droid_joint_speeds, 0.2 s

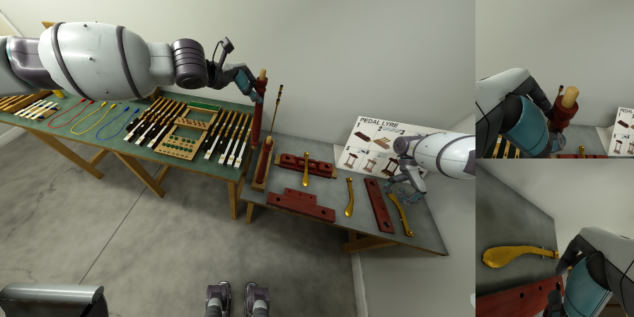R joints 86 59 -113 50 -82 100 -57, 476 -720 76, -33 40 -86, -81 -59 4, 16, tips 24 33 133, 25 84 135, 9 54 93. L joints 112 47 -100 120 54 -34 106, 657 -52 477, -6 -73 -68, -100 7 1, 10, tips 22 -37 153, 23 -79 154, 9 -56 79. Torso joints 524. Base. Camera 155 3 790, 59 2 -81, 3 -100 0

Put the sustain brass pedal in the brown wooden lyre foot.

[0.11, 0.17, -0.14, 0.33, -0.52, -0.23, -0.37, 0.86, 0.000, 0.000, 0.000, 0.000, 0.000, 0.000, 0.000, 0.000, 0.000, 0.00, 0.00, 0.00, 0.00, 0.00, 0.00, 0.00, 1.00, 0.000, 0.000, 0.000, 0.000, 0.000, 0.000, 0.000, 0.000, 0.000, 0.000, 0.000, 0.000, 0.00]
